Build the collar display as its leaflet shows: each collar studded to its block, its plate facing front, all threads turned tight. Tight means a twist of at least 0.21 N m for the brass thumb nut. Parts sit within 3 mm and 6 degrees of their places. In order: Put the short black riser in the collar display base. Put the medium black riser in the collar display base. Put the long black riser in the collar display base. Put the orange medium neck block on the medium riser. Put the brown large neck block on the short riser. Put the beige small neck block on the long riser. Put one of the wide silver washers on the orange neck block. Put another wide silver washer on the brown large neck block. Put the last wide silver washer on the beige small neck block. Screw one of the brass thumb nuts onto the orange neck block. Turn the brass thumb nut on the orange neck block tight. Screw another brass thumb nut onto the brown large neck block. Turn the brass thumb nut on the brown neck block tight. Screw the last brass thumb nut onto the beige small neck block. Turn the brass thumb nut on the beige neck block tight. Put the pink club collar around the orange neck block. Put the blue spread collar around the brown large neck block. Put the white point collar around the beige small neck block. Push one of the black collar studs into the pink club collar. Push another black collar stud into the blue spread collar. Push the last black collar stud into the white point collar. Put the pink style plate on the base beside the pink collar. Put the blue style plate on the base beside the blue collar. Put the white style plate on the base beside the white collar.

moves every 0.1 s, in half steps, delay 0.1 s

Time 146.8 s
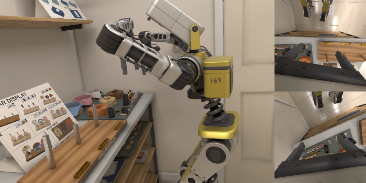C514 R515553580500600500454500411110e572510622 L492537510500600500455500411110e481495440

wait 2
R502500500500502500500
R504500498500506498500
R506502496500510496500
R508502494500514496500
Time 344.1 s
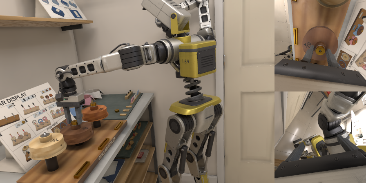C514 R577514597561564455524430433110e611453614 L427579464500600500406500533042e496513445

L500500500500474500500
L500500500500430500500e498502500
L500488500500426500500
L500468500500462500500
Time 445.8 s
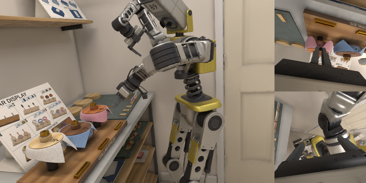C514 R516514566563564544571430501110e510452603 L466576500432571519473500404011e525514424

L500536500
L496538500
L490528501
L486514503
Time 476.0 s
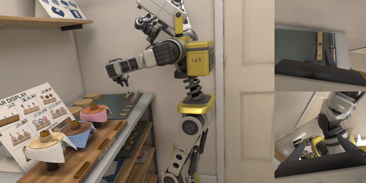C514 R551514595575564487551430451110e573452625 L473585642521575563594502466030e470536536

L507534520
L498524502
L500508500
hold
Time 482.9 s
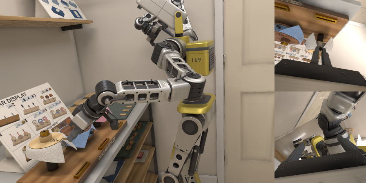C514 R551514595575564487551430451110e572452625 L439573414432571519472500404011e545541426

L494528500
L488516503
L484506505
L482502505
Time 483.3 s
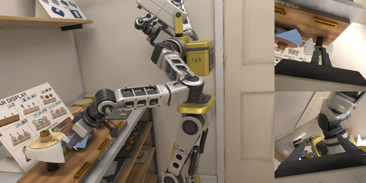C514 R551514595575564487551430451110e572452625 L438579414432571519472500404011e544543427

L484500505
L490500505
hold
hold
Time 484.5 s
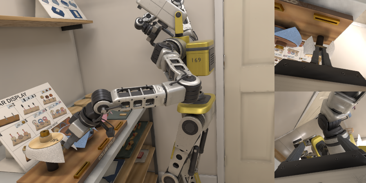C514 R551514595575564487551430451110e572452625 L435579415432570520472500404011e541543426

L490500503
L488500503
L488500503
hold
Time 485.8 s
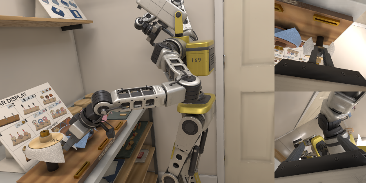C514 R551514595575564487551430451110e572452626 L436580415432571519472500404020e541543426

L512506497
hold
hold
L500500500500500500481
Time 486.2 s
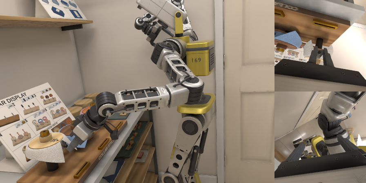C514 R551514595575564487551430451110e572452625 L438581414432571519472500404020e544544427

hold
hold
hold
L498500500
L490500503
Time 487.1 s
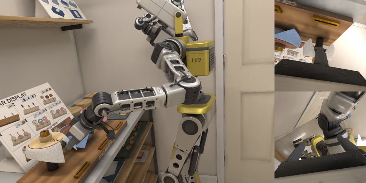C514 R551514595575564487551430451110e572452625 L434581415432571519472499404000e541544426

hold
hold
L518494495
L534484492
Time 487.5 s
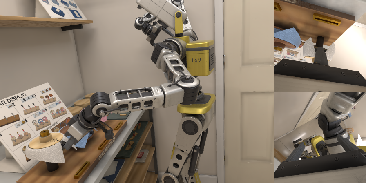C514 R551514595575564487551430451110e572452625 L434581416432571519472499404000e540543426

L529460510500500498500
L510440539500500496500
L498454572500500492500e506476494
L494478597497500490540e498482494
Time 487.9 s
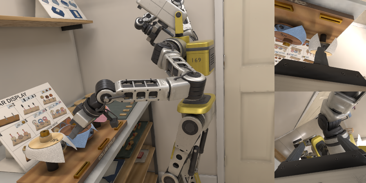C514 R551514595575564487551430451110e572452625 L439571421433572519473500404000e545540426

L492488607498498492540
L492490609498498492540
L492490609499500490540
L494490609499500490540e451482491
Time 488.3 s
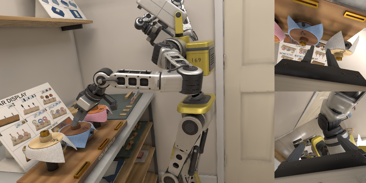C514 R551514595575564487551430451110e572452625 L437568444438577516474499404055e543535424

L494488609497500490514e441486491
L492488607497500490500e427482492
L492490607499498490500e416478497
L492490609499498490500e404476504
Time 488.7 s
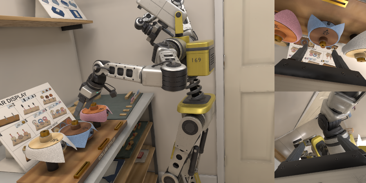C514 R551514595575564487551430451110e572452625 L436566468444582515474499403082e530531422

L494490609499500490500
L494492607497500490500
L494494607497498490500
L492496609497498490500
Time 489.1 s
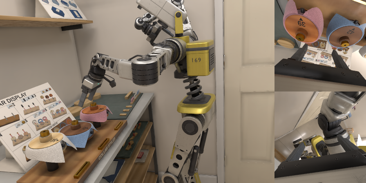C514 R551514595575564487551430451110e572452625 L435564492450586513475499403082e507524425

L492498609499500490500
L496496608500500492500
L516498603498500492500
L534504598497500490500e424468577
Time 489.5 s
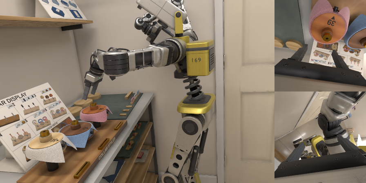C514 R551514595575564487551430451110e572452625 L434563516456589511476500403082e483516439

L544514596499500490500e434472578
L550522593500500492500e441480584
L552526593499500490500e445488591
L552526593499498490500e450492601
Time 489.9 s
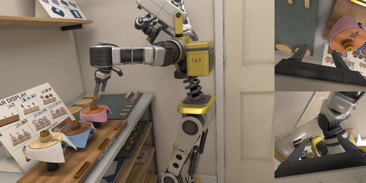C514 R551514595575564487551430451110e573453625 L445567536462592509476500403082e468510457

L552526595497498490500e456494607
L552526595497500490500
L552526593499500490500
L550524593500500492500
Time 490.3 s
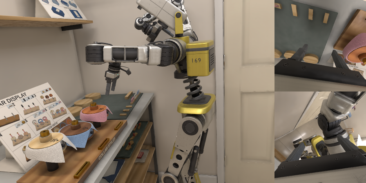C514 R551514595575564487551430451110e573453625 L456573557469595507477499403082e458509481

L552526593499500490500e494510609
L552526595499500490500
L552526595499500490500
L552524593499500490500
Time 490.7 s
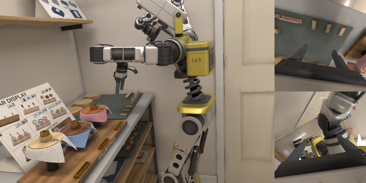C514 R551514595575564487551430451110e573452625 L468579578476597505478500403082e457512505

L550524593500500492500
L550526593500500492500e534520594
L549528591500500492500e541520592
L545530582500500492500
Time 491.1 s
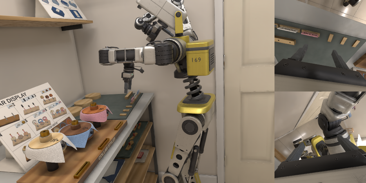C514 R551514595575564487551430451110e572452625 L479584599483598503478500402082e463517527

L527536551500500494500
L507538520
L498526504
hold
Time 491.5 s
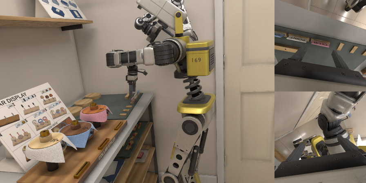C514 R551514595575564487551430451110e572452625 L485592608486599502479499402082e470523539

hold
hold
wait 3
L498500500
hold
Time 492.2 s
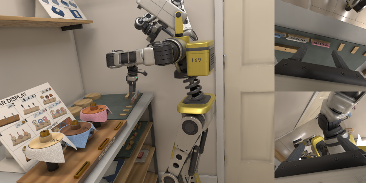C514 R551514595575564487551430451110e572452625 L484592608486599503478500402082e470524539

hold
hold
L498512500
L496526500500498500500
L496536500
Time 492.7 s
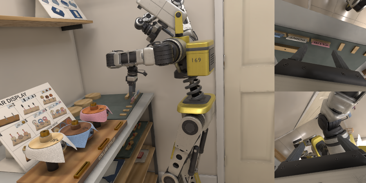C514 R551514595575564487551430451110e572452625 L484593608486599503478500402082e470524539

L498536500
L500532500
L500526500
L500516498
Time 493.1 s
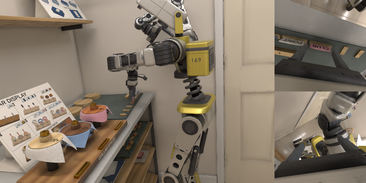C514 R551514595575564487551430451110e572452625 L483601608486599503479500402082e471529539

hold
L500500500
L500500500500500500460
L500500500500500500460
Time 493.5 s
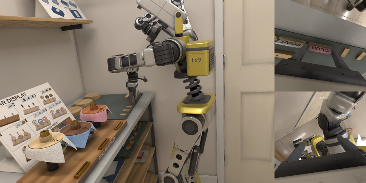C514 R551514595575564487551430451110e572452625 L483603608486599503479500402082e471530539

L500500500500500500460
L500500500500500500490
L500496500500500500490
L500480500500500500490e498484502
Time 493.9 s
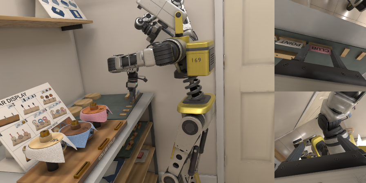C514 R551514595575564487551430451110e572452625 L483603608486599503479500402071e471530539

L498462496e492470494
L489454477500502500500
L477452451500506500500
L466464428500508500500
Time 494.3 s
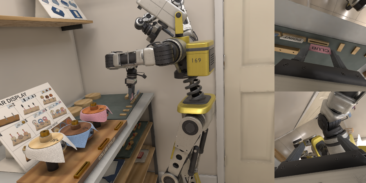C514 R551514595575564487551430451110e573453625 L482595604486599503478500402071e469525537

L459482416500510500500
L457488412498510498500
L457490412498510498500e471480410
L459490414498512500500
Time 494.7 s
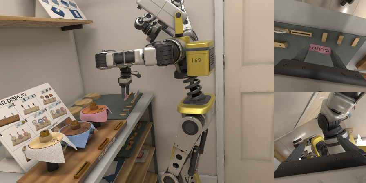C514 R551514595575564487551430451110e573453625 L473590586487599505471500404071e460521519

L461490418498510500500
L470492436500508500500
L480494459
L489498481498502500500
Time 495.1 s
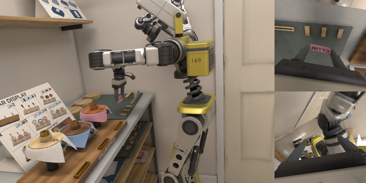C514 R551514595575564487551430451110e573453625 L465588570487599506464501407071e456518500

hold
L500500500
hold
B500500501
B500500511
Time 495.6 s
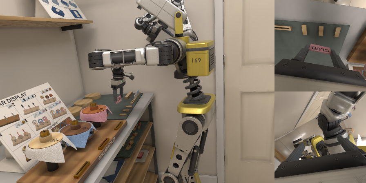C514 R551514595575564487551430451110e573452625 L464588569487599505463500407071e456518498

B500500527
L500500498 B500500544
R498500498 L500500496 B500500555
B500500560
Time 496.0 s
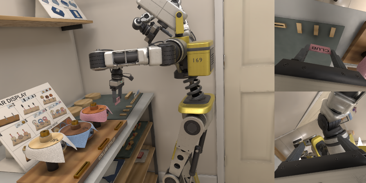C514 R547514593576564493555430455110e566452626 L462588561486599504471500404071e459518489

B500500557
L500500500 B500500546
B500500529
L500500502 B500500511
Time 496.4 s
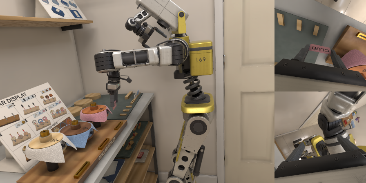C514 R538514589576564506562430464110e551453624 L460588543486599502487500401071e469518471

R502500502 L500500504
hold
hold
hold
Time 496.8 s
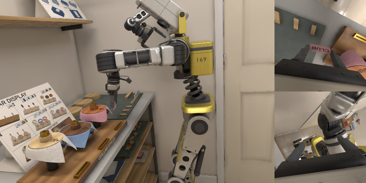C514 R537514588576564507563430466110e550452624 L460588541486599501489500401071e471518470

L503486488500502500500
L506470472500504500500
L509450453500504500500
L513438441500506500500
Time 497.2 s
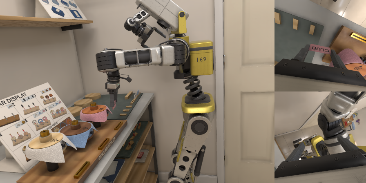C514 R537514588576564507562430466110e550452624 L461584538486599502487500401071e472516466

L516432435500508500500
L516440429498508498500
L518480425498508498500
L517524421500510500500
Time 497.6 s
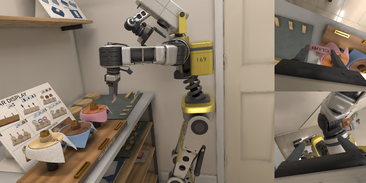C514 R537514588576564507562430466110e550452624 L464571524486599503482500402071e479511451

L517550421500510500500e554520431
L518560427498508498500
L514562435498506500500
L513562443500506500500
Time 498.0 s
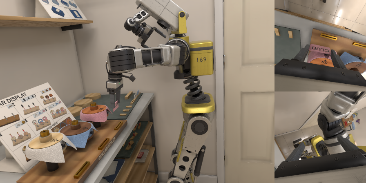C514 R537514588576564507562430466110e550453624 L467579507487599503475500403071e490515436

L508554465
L503542488500502500500
L500522498
hold
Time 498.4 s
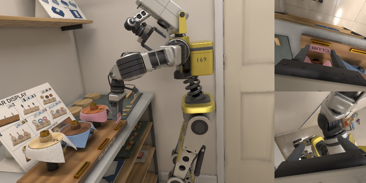C514 R537514588576564507563430466110e550453624 L469591499486599504472500404071e496520430

hold
L498510500
L496518500500498500500
L498520500
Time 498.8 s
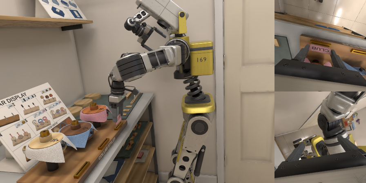C514 R537514588576564507563430466110e550453624 L469593499486599504472500404071e496520430

L500516500
L500510500
hold
hold
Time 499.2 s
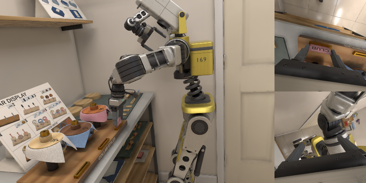C514 R537514588576564507563430466110e550453624 L469596499486599504473500404071e495522430

hold
L500506500
L500510500
L500508500
L500504500500500500511
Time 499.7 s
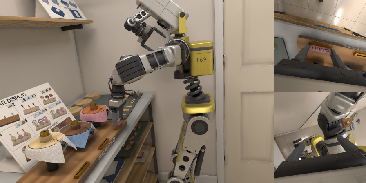C514 R537514588576564507563430466110e550453624 L469598499487599504473500404071e495522431

hold
hold
hold
L500496500
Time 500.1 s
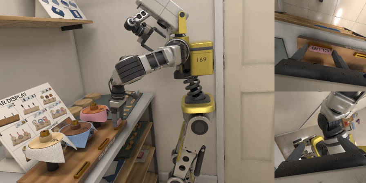C514 R537514588576564507562430466110e550453624 L469598499487599504473500404082e495522431

L500480500
L500462506500498500500
L504454530500488500500
L505456556500478500500e452482541
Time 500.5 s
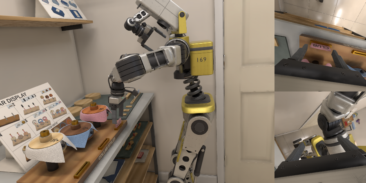C514 R537514588576564507563430466110e550453624 L469592500486599503475500403082e495521430

L506470574500472500500e438484564
L509486584500468500500e431492580
L509492588500466500500
L509492586500468500500
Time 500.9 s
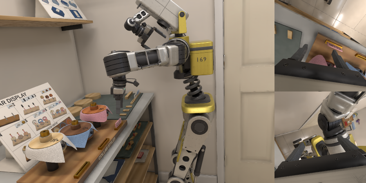C514 R537514588576564507562430466110e550452624 L471587517486599500497500400082e483518444

L508494568500474500500
L507496548500482500500
L503498524502490500500
hold
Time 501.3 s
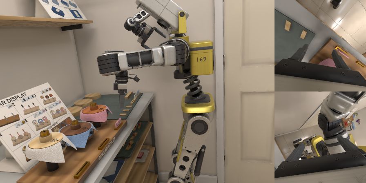C514 R537514588576564507563430466110e550452624 L472586530486599497514499401082e474519460

hold
L500500500 B500500499
B500500494
B500500484
